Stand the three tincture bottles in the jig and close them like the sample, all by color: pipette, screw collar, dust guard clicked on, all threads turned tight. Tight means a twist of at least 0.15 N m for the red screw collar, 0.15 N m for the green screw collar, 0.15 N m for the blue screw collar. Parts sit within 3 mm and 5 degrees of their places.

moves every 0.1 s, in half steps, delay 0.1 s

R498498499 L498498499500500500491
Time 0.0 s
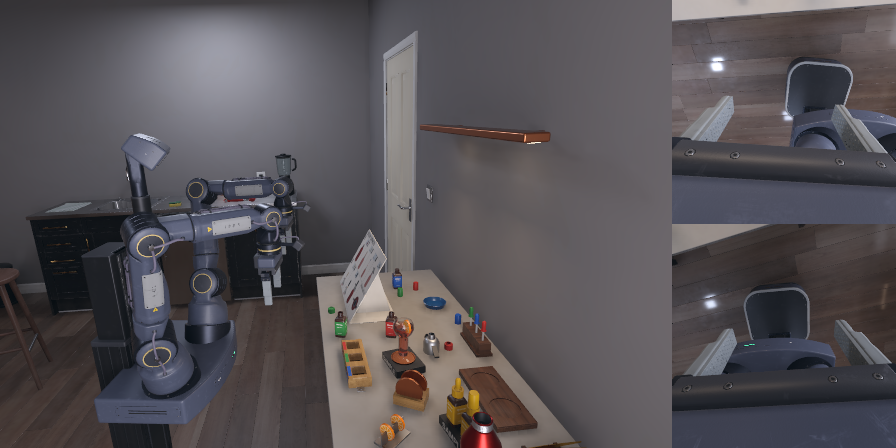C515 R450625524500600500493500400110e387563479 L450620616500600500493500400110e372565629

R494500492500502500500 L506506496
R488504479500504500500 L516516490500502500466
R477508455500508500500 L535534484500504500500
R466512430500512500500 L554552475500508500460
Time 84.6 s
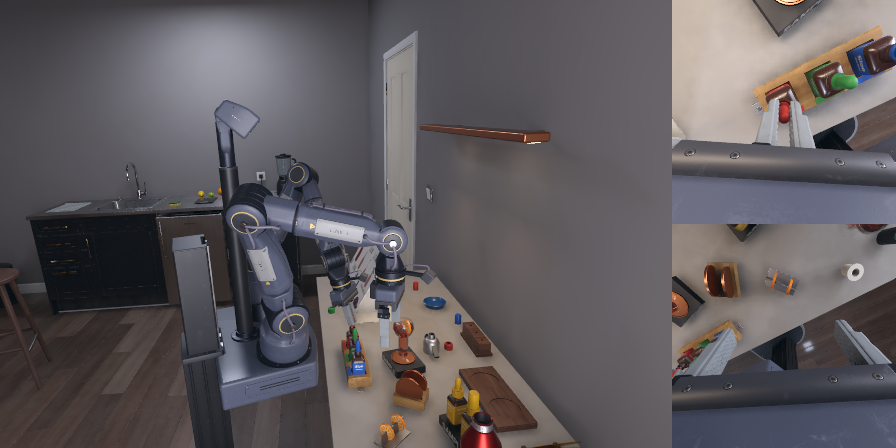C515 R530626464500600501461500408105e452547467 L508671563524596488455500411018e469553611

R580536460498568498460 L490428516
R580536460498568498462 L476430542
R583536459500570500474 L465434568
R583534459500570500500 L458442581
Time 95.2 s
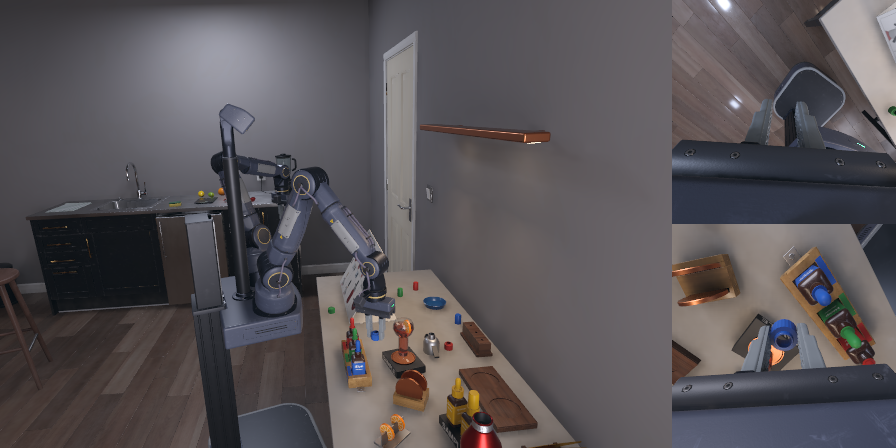C515 R524664528500600499410501544028e479549558 L433622734501600500577500436025e384544676

R474486498500426500500
R474486498500426500500
R472486498500426500500
R472488498500428500500
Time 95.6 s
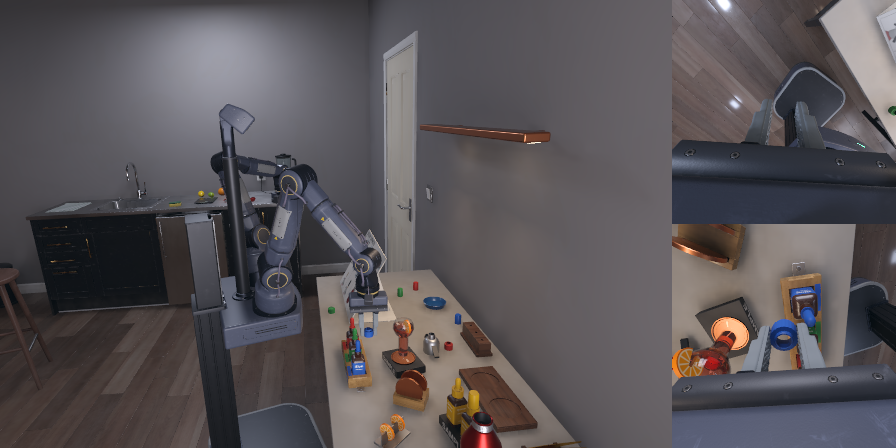C515 R518661528500600500401500489028e470547553 L433622734501600500577500436025e384544676

R474490498500428500500
R474494498502430502500
R474498498502430500500
R480506500500440500500
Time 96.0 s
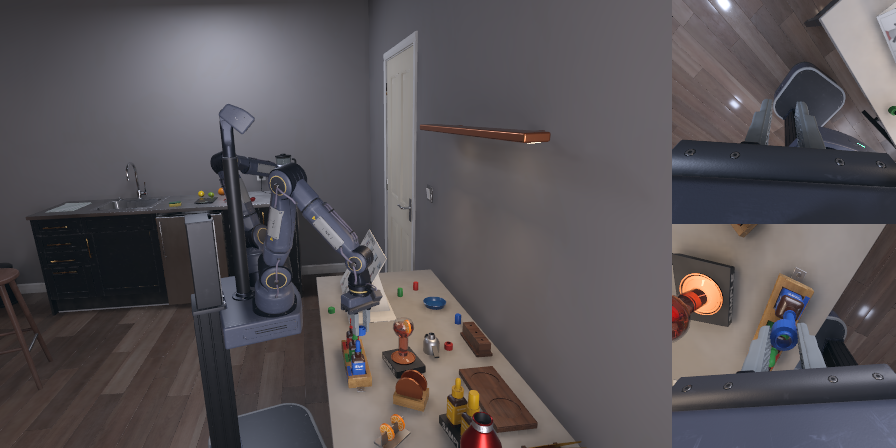C515 R512660528500600500425500433028e461545549 L433622734501600500577500436025e384544676

R488512499500452500500
R494514501500468500500
R498512500500486500500
R498508500500494500500
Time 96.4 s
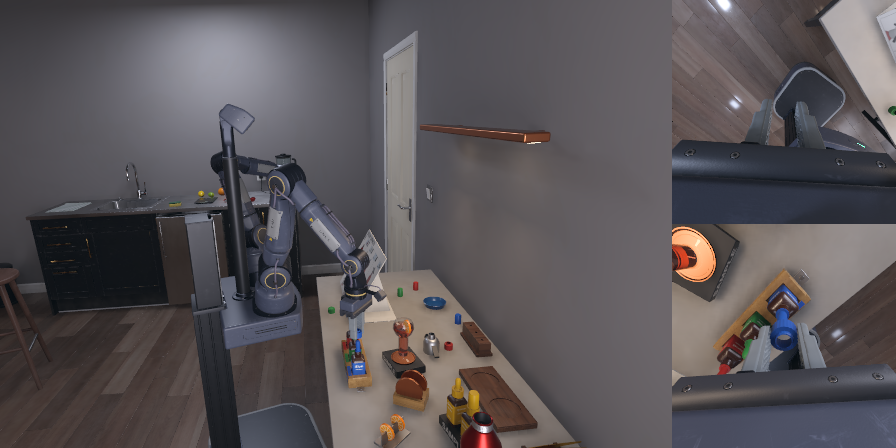C515 R510663528500600500444500417028e463546549 L433622734501600500577500436025e384544676

hold
hold
hold
R500510502
R502524502
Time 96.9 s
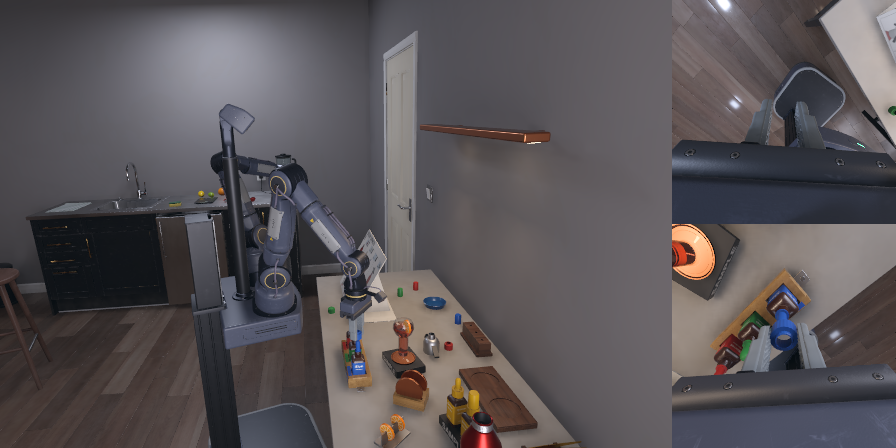C515 R510663527500600500445500416028e463546549 L433622734501600500577500436025e384544676

R502538502
R500542500
R498538500
R498532500
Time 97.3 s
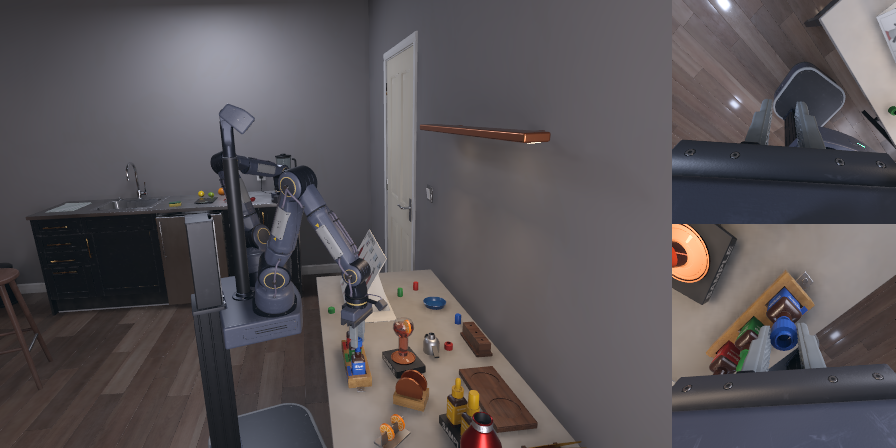C515 R511672528499600500445500417028e473549550 L433622734501600500577500436025e384544676

R500524500
R500516500
R498508502
hold
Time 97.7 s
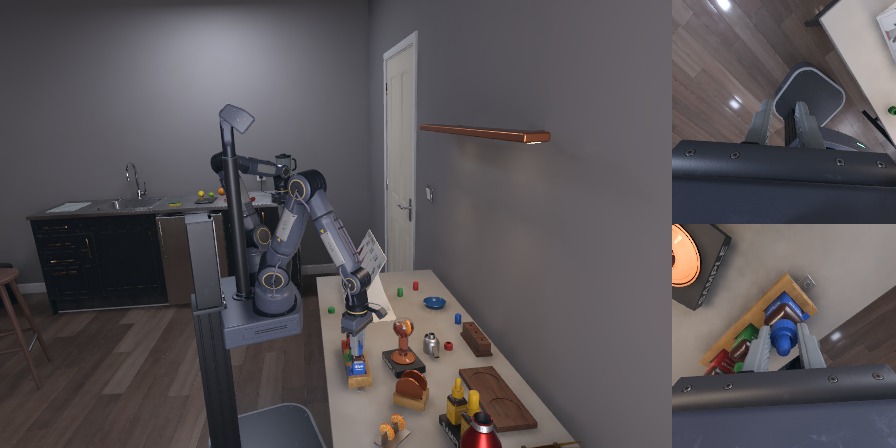C515 R511676528500600500445500417028e477550550 L433622734501600500577500436025e384543676

hold
R500504500500500500500
hold
R500504500500508500500
R500504500500544500500
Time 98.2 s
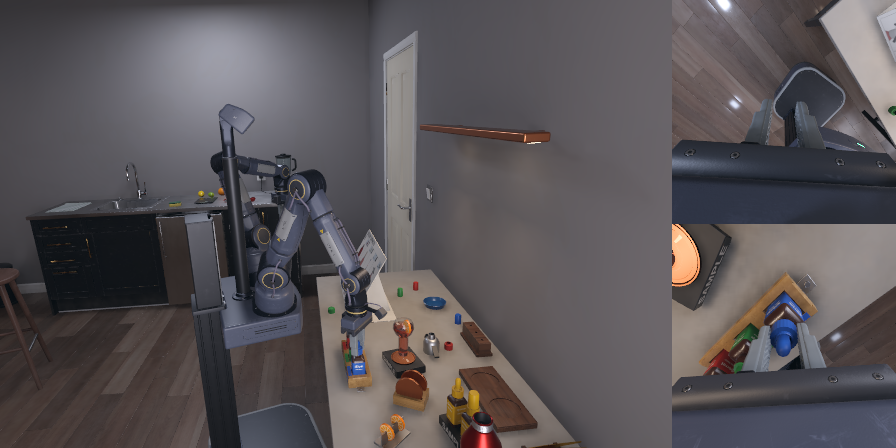C515 R511676528500600500445500417028e477550550 L433622734501600500577499436025e384544676

R500504500500584500500
R500504500500600500500
R500504500500604500500
R500504500500606500500
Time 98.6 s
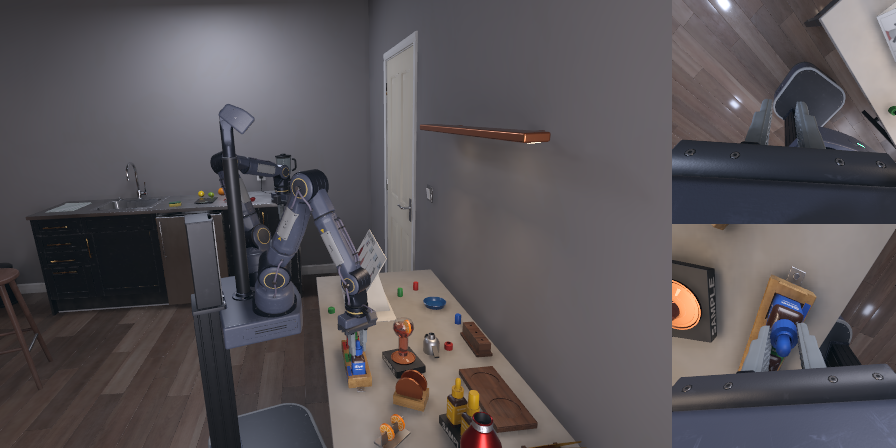C515 R511676528500600500411500455028e479550553 L433622734501600500577500436025e384544676

R500504500500606500500
R500504500500604500500
R500504500500606500500
R500504500500606500500
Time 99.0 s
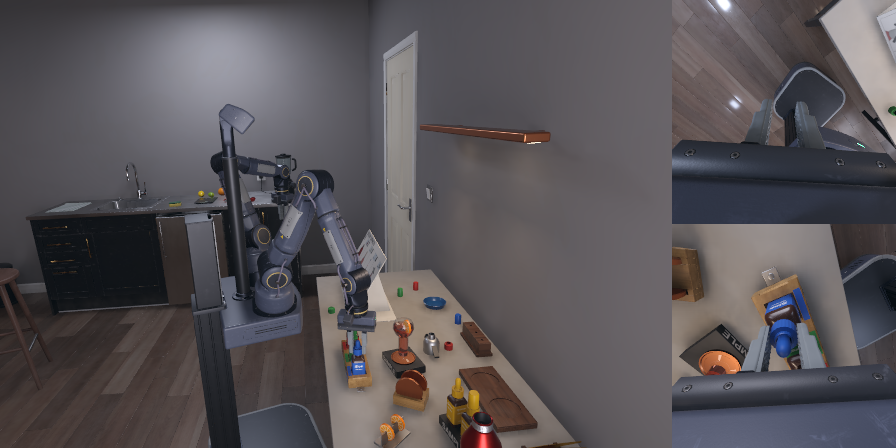C515 R511676528500600500405500532028e483551558 L433622734501600500577500436025e384544676

R500504500500606500500e534514542
R500504500500604500500
R500504500500604500500
R500504500500590500500
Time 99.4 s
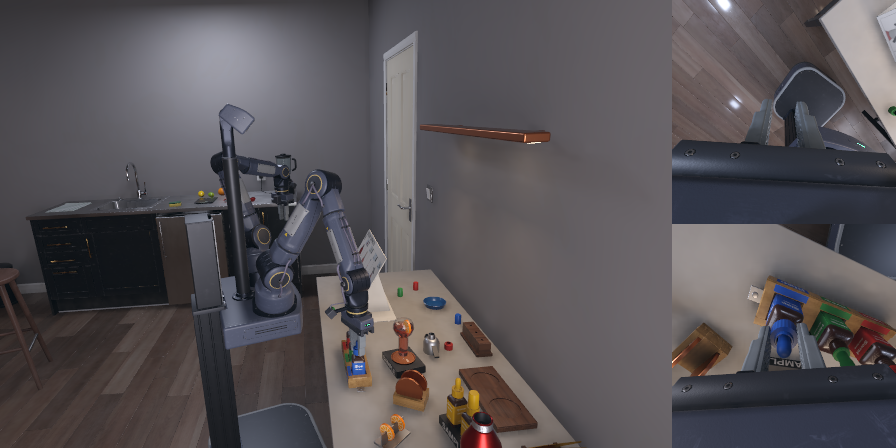C515 R511676528500600500466500594028e491554569 L433622734501600500577500436025e384544676

R500504500500572500500
R500504500500542500500
hold
R500504500500504500500
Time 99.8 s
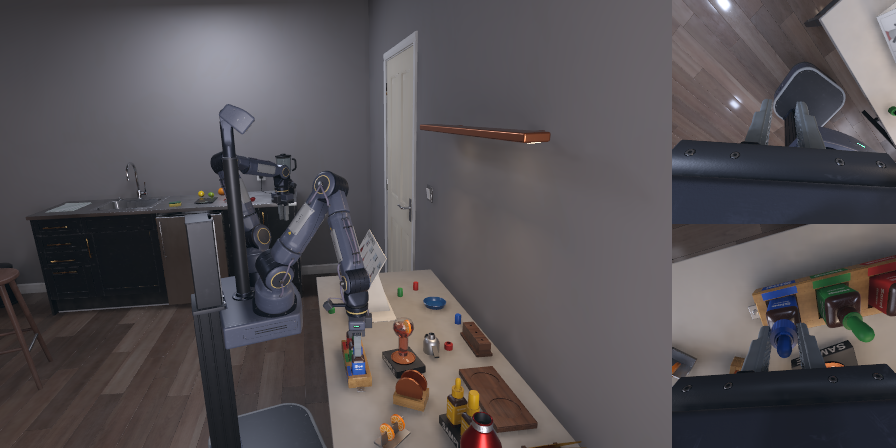C515 R511676528500600500508500600028e494556573 L433622734501600500577500436025e384544676

hold
hold
R500504500500500500511
hold
hold
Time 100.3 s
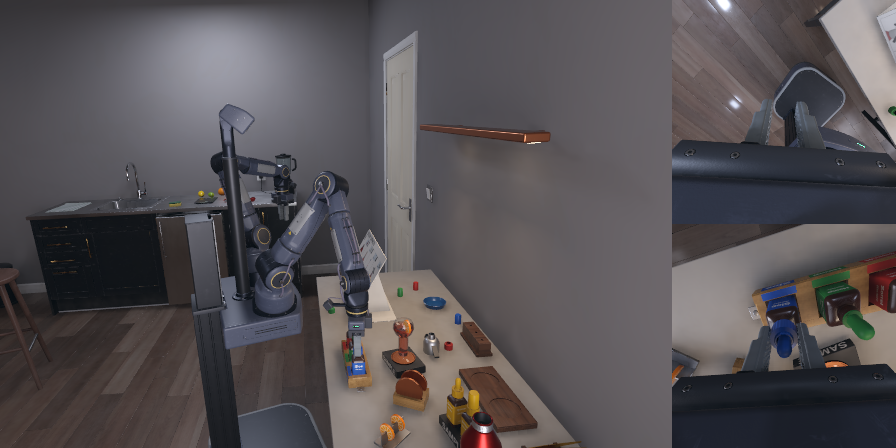C515 R511676528500600500509500600028e494556573 L433622734501600500577499436025e384544676

hold
R498500498500492500500
R498496500500456500500
R498496500500416500500
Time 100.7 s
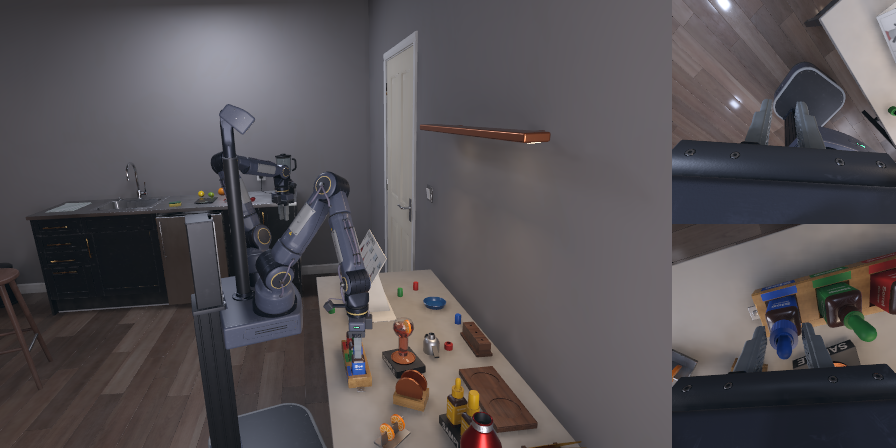C515 R511677528500600500502500600039e493556571 L434622734501600500577500436025e384544676

R498498500500398500500
R498500500500394500500
R498498500500394500500
R498498500500394500500
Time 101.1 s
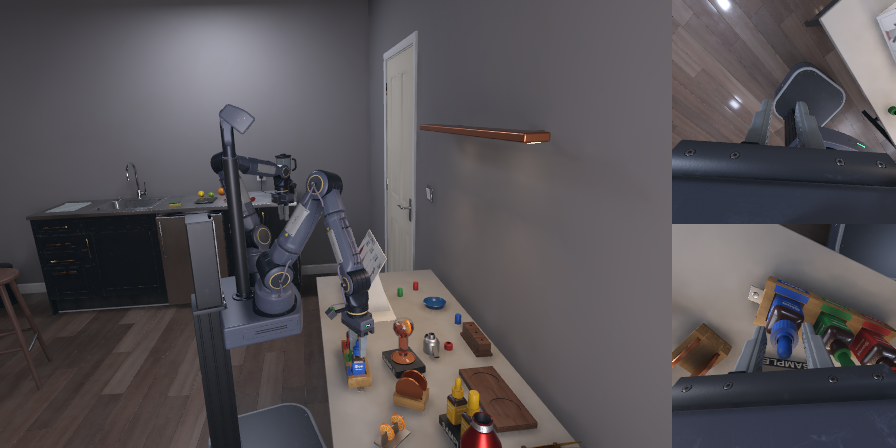C515 R511677528500600500440500580039e488553565 L433622734501600500577500436025e384544676

R500498500500394500500
R500498500502396500500
R498498500500396500500
R498498500500396500500
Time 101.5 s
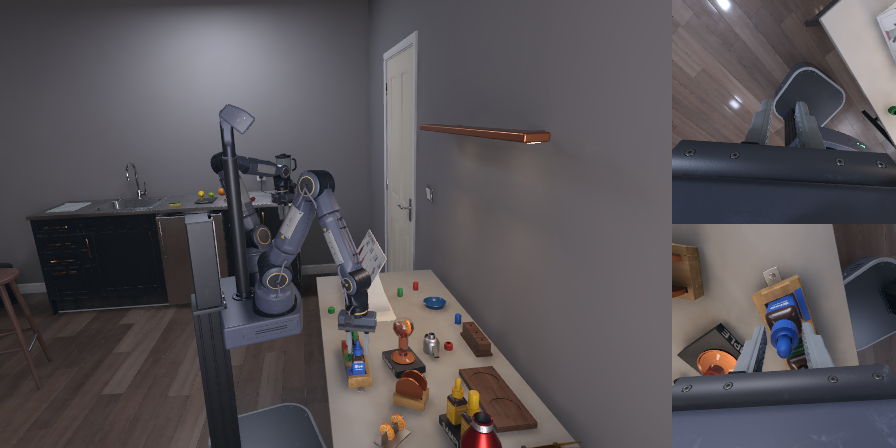C515 R511677528500600500401500511039e483551557 L433622734501600500577500436025e384544676

R498500502500394500500
R498500500500396500500
R498498500500394500500
R500498500500396500500
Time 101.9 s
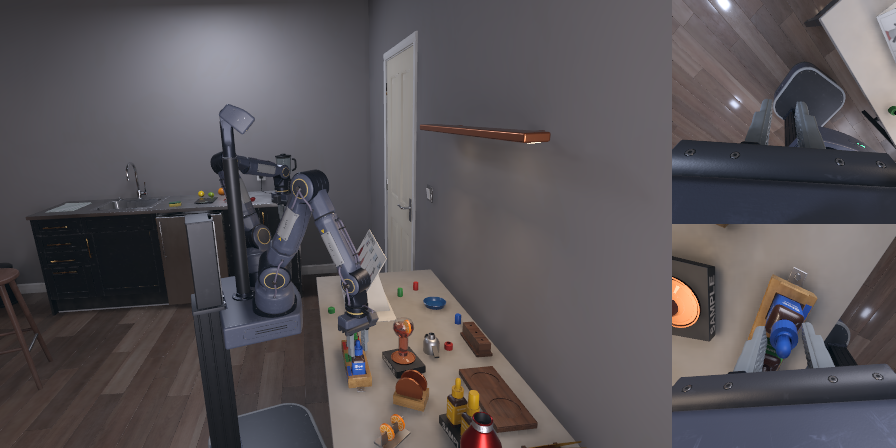C515 R511677528500600500430500429039e477551550 L433622734501600500577500436025e384544676

R498498500500394500500
R498498500500396500500
R498498500500410500500
R500500500500430500500
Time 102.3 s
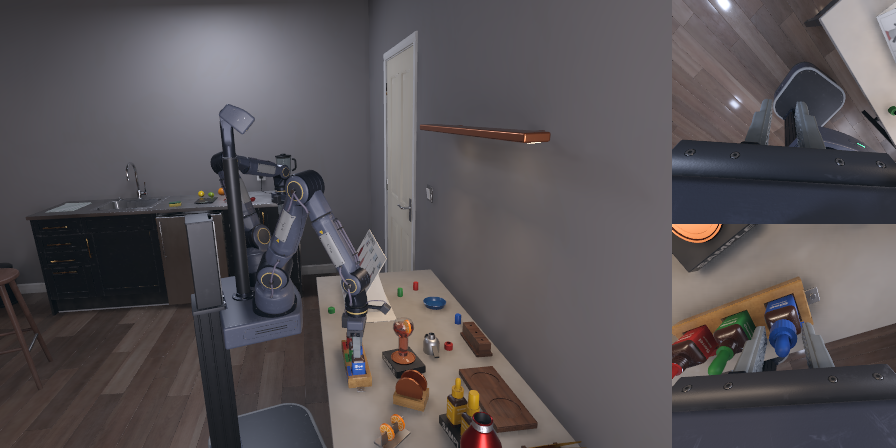C515 R511676528500600500492500400039e475551547 L433622734501600500577500436025e384544676

R500500500500460500500
hold
hold
R498498502500500500461
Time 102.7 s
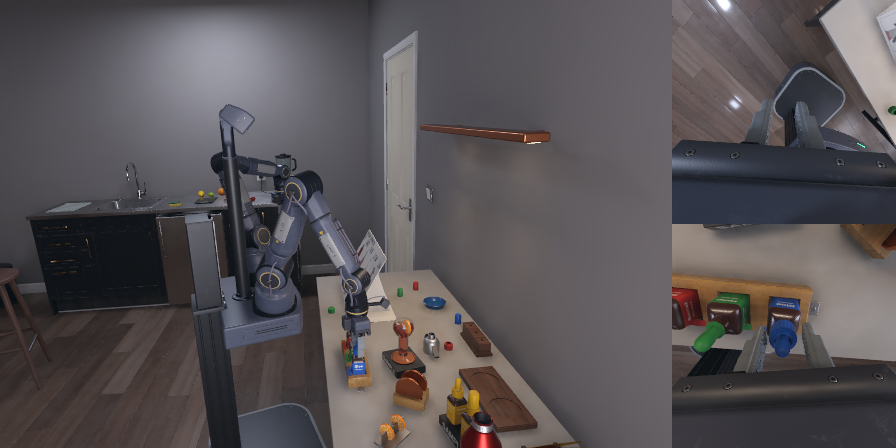C515 R511676528500600500526500403039e474551546 L433622734501600500577500436025e384544676

hold
hold
hold
hold
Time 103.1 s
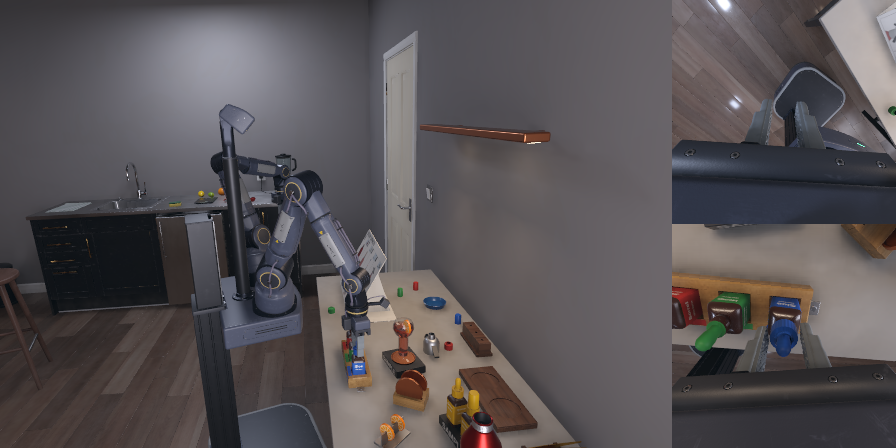C515 R511676528500600500526500403028e474551546 L433622734501600500577500436025e384544676

hold
R500500500500508500500
R500500500500546500500
R500500500500584500500
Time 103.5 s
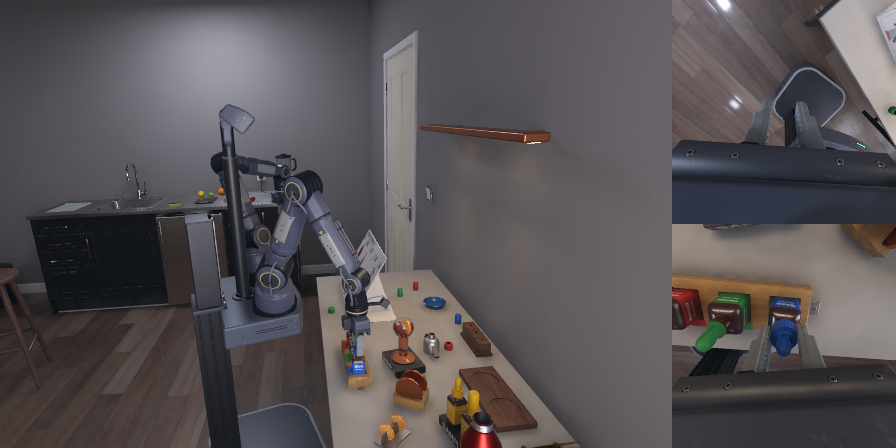C515 R511676528500600500519500402027e475551547 L433622734501600500577500436025e384544676

R498500500500602500500
R498500500500608500500
R500500500500608500500
R500500500500604500500
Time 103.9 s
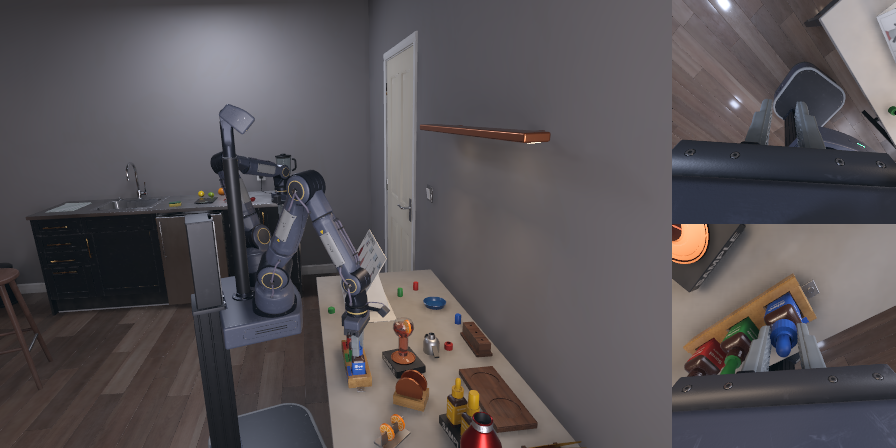C515 R511676528500600500445500416027e477551550 L433622734501600500577500436025e384544676

R500500500500606500500
R498502500500604500500e521500527
R498502500500604500500
R500502500500606500500
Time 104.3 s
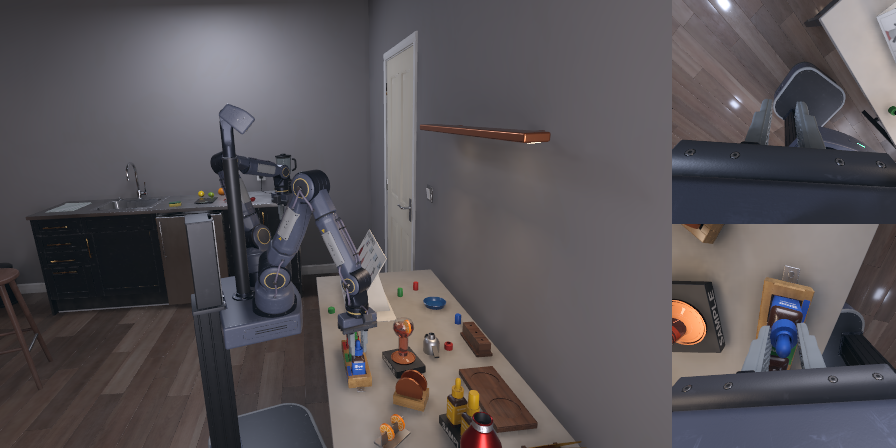C515 R511677528500600500404500472027e480551554 L433622734501600500577500436025e384544676

R500502500500606500500
R498502500500606500500
R498502500500604500500
R498502500500606500500
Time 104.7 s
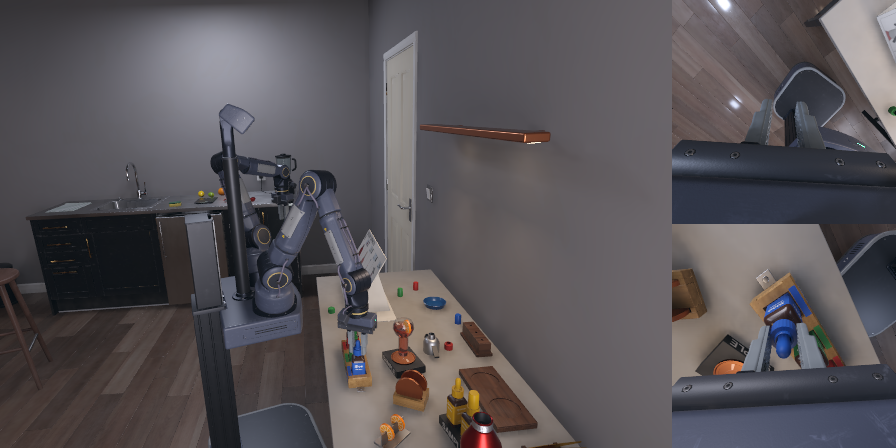C515 R511677528500600500413500550027e485552560 L433622734501600500577500436025e384544676

R500502500500606500500
R500502500500602500500
R500502500498590500500
R500502500498572500500
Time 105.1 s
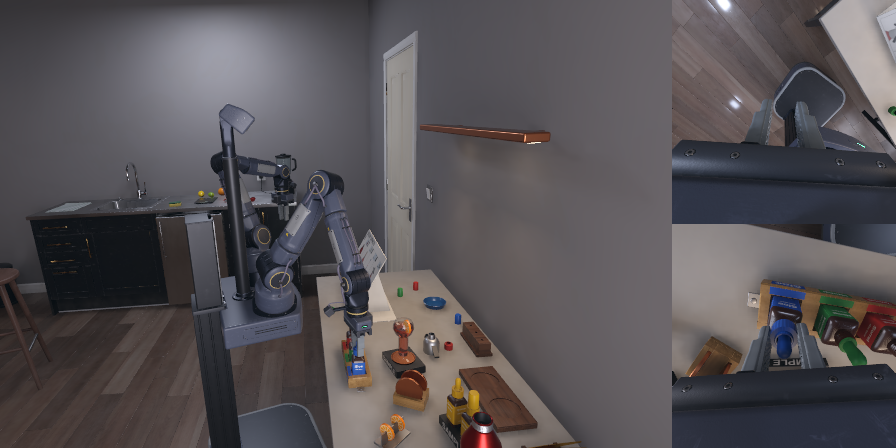C515 R511677528500600500484500599027e492555570 L433622734501600500577500436025e384544676

R498502500500540500500
hold
hold
R498502500500500500512
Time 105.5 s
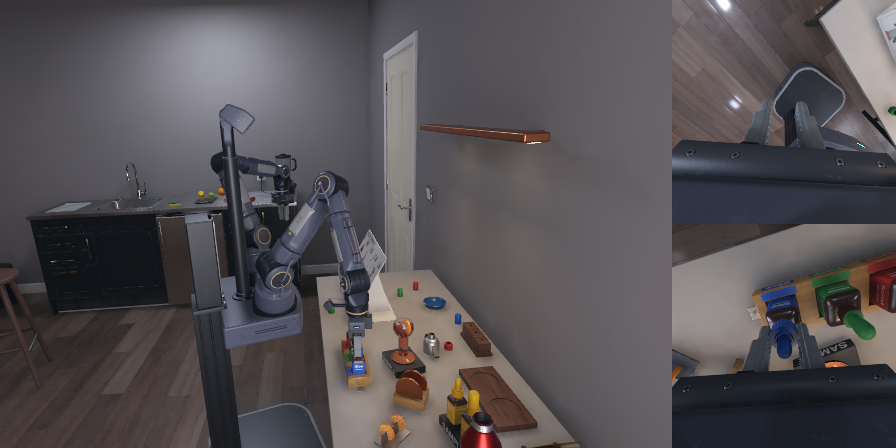C515 R511677528500600500509500600027e494556573 L433622734501600500577500436025e384544676

hold
hold
hold
R498500500500492500500
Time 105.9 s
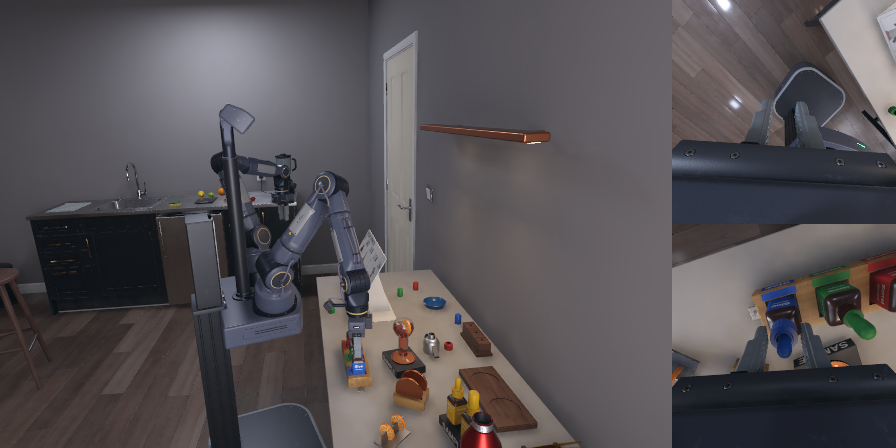C515 R511677528500600500510500600040e494556573 L433622734501600500577500436025e384544676

R498498502500454500500
R498498502500414500500
R498498500500396500500
R498500498500394500500
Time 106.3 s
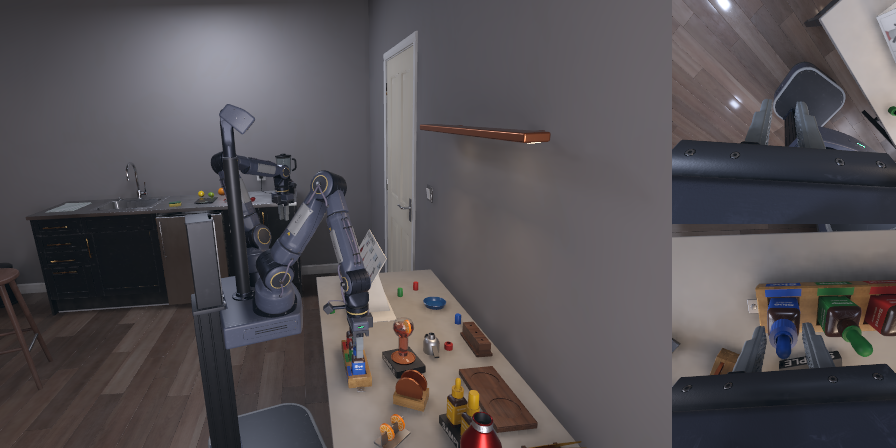C515 R511677528500600500476500597039e491554569 L434622734501600500577500436025e384544676

R498500500500392500500
R498498500500396500500
R500498500502398500500
R500498500500394500500
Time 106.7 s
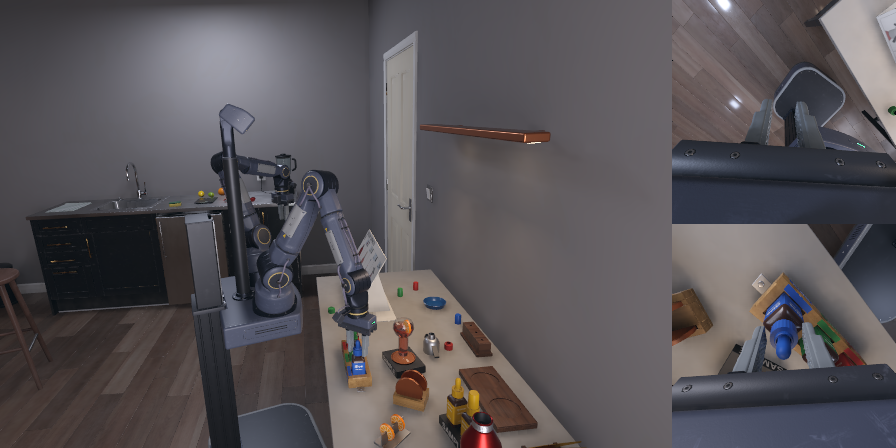C515 R511677528500600500413500550039e485552560 L433622734501600500577500436025e384544676

R498498500500394500500
R498498500500396500500
R498500500500394500500
R498500502500394500500
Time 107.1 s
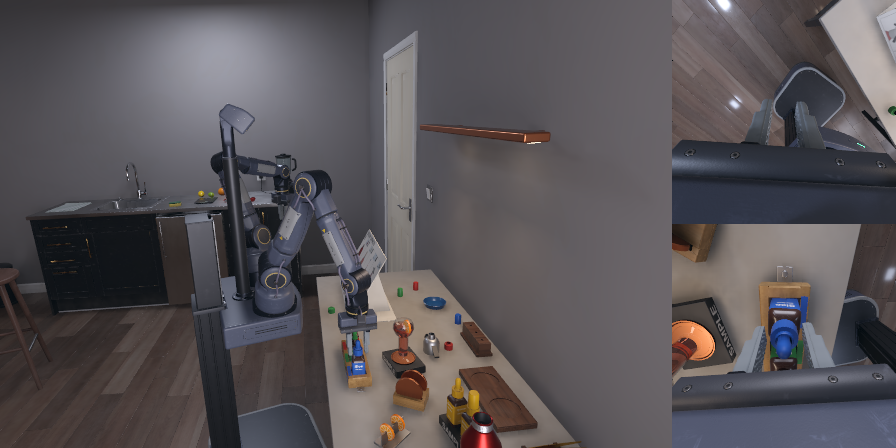C515 R511677528500600500404500472039e480551554 L433622734501600500577500436025e384544676

R498498500500394500500
R498498500500398500500
R500498500500396500500
R500498500500396500500
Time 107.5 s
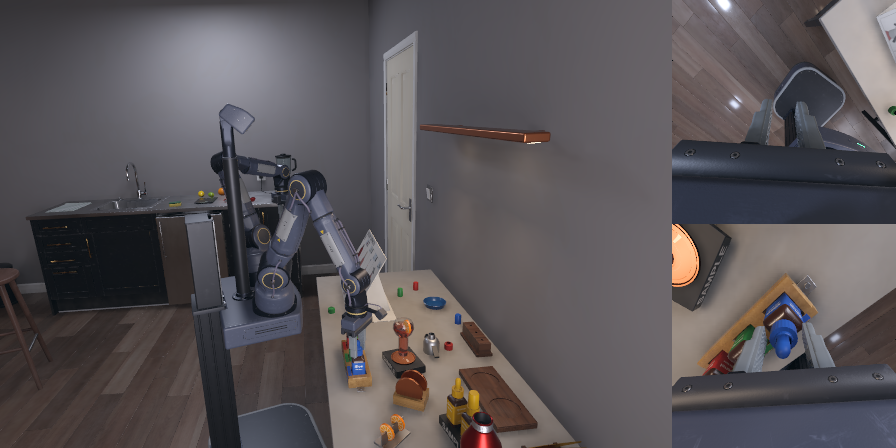C515 R511677528500600500463500407039e476551548 L433622734501600500577500436025e384544676

R498500500500408500500
R498500502500430500500
R498498500500462500500
R498498500500488500500
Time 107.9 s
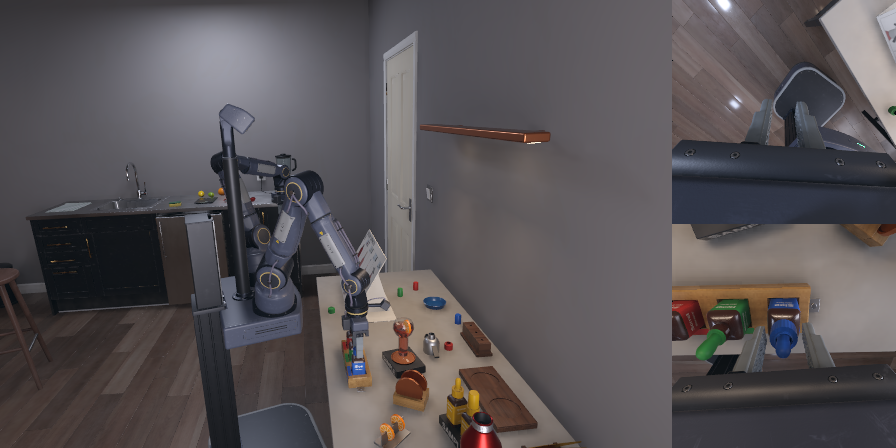C515 R511677528500600500524500403039e474551546 L433622734501600500577500436025e384544676

hold
R500500500500500500461
hold
hold
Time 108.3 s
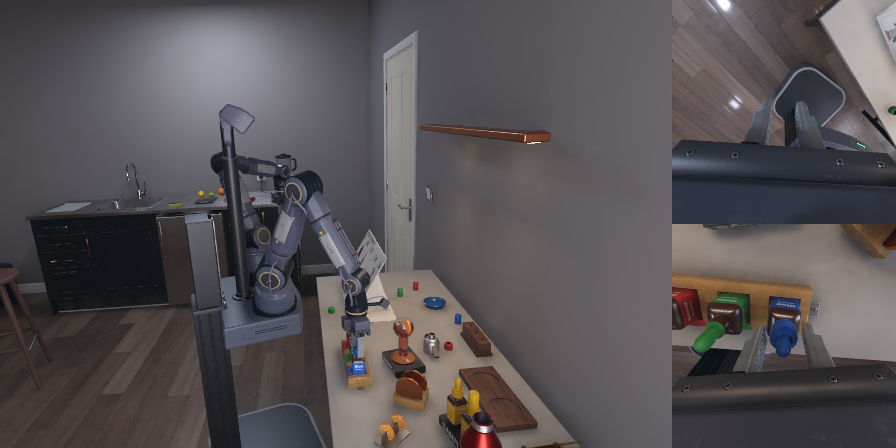C515 R511677528500600500526500403039e475551546 L433622734501600500577500436025e384544676

hold
hold
hold
R498498500500508500500
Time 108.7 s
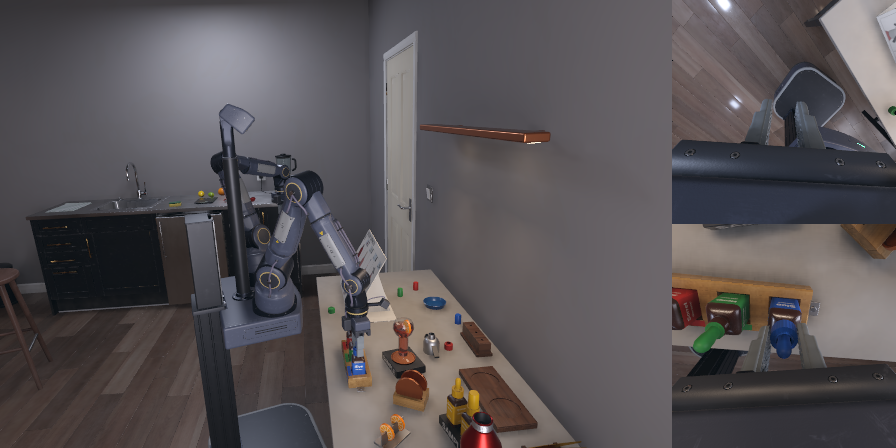C515 R511677528500600500526500403028e475551546 L433622734501600500577500436025e384544676

R498500500500546500500
R498500500500584500500
R498500502500602500500
R500500502500606500500
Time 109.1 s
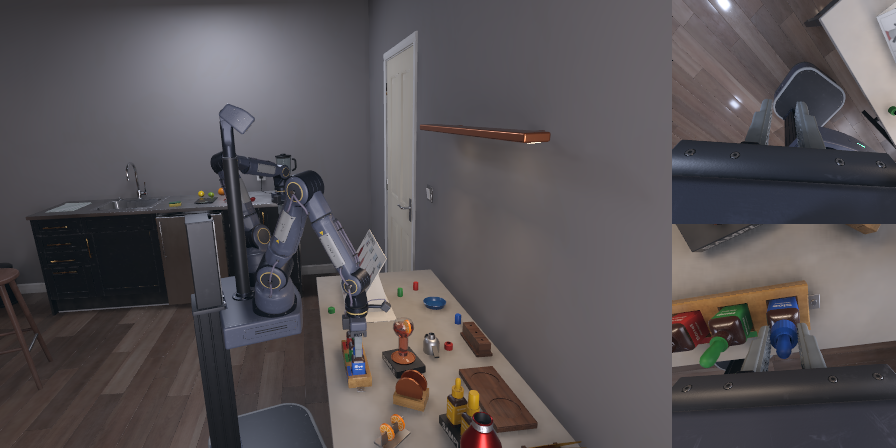C515 R511677528500600500493500400028e476551547 L433622734501600500577500436025e384544676

R500500500500606500500
R500500500500604500500
R498500500500606498500
R498500500500608498500e519500527
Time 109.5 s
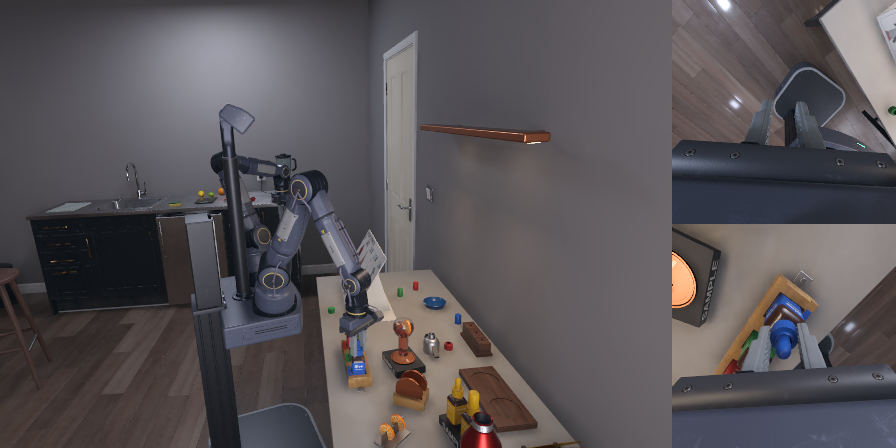C515 R511677528500600500417499445028e479551552 L433622734501600500577500436025e384544676

R500500500500604498500
R500500500500606500500
R500500500500606500500
R500500500500606498500
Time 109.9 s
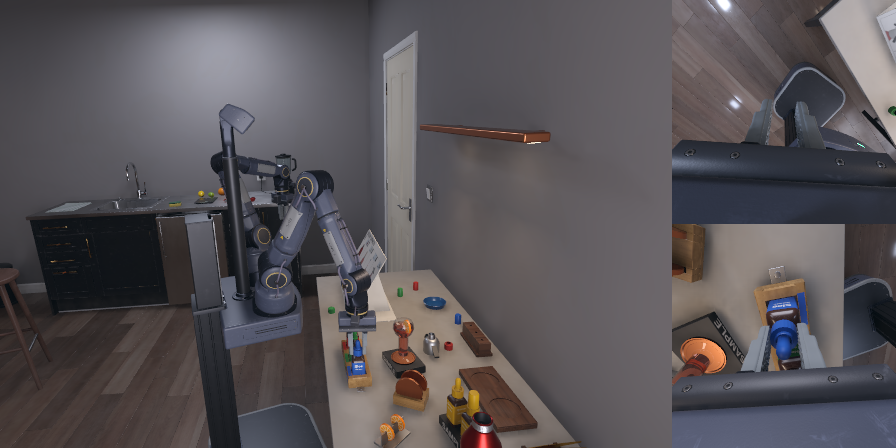C515 R511677528499600500402499522028e484552559 L433622734501600500577500436025e384544676

R500500500500606498500
R500500500500604500500
R500500500498604500500
R500500500498602500500
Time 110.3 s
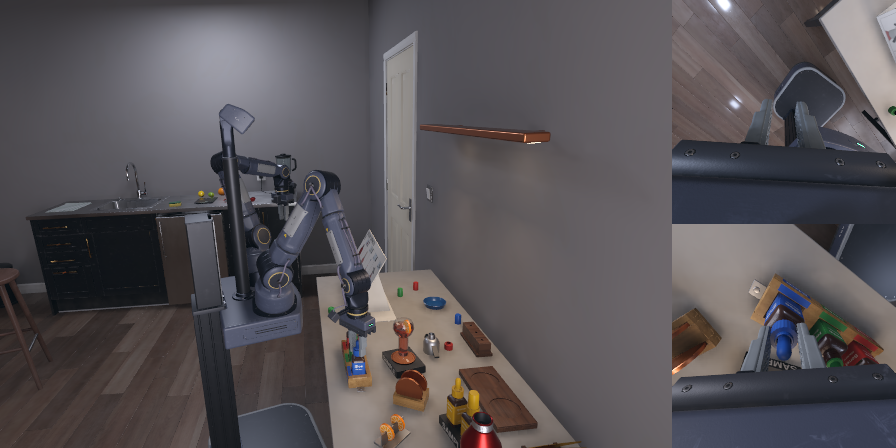C515 R511677528500600501441499580028e488553564 L433622734501600500577500436025e384544676

R498500500500590500500
R498500500500572500500
R498500500498540500500
hold
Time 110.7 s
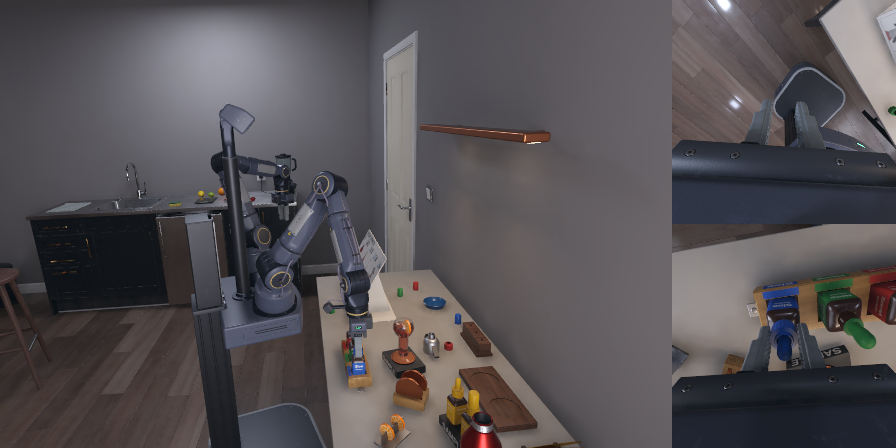C515 R511677528500600500504500600028e494556571 L433622734501600500577500436025e384544676

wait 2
R498500500500500500500
hold
R498502498
hold
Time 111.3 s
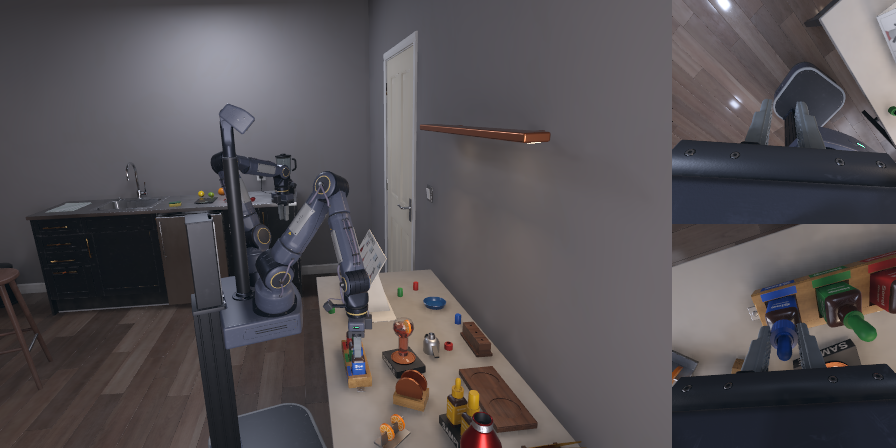C515 R511677528500600500509500600028e494556572 L433622734501600500577500436025e384544676

hold
R498502498500500500511
hold
hold
hold
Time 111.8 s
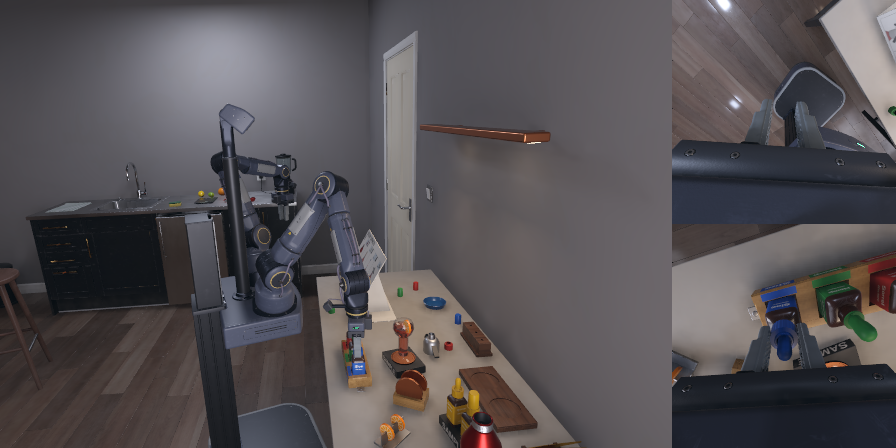C515 R511677528501600500509500600039e494556572 L433622734501600500577500436025e384544676

R500500500
hold
R498498500500492500500
R498498500500456500500
